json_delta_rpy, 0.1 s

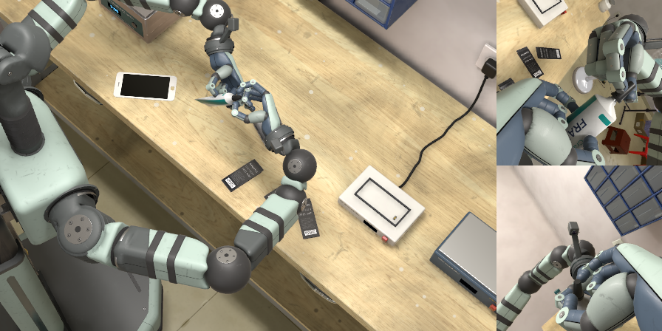R 466 -121 323, -65 75 4, 74 63 21, 10, tips 15 24 90, 15 55 92, 5 37 62, -8 34 55. L 450 -100 281, -77 -64 3, -44 56 70, 19, tips 13 -17 91, 15 -58 91, 5 -38 53, -8 -36 46. Camera -31 -900 1794, 26 38 -89, 85 -52 3

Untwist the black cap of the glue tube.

{"right": {"position": {"x": 1.3, "y": 0.0, "z": 0.0}, "rotation": {"roll": -0.3, "pitch": 0.7, "yaw": -0.5}}, "left": {"rotation": {"roll": 0.4, "pitch": -0.5, "yaw": 0.5}, "grip": 0.04}}
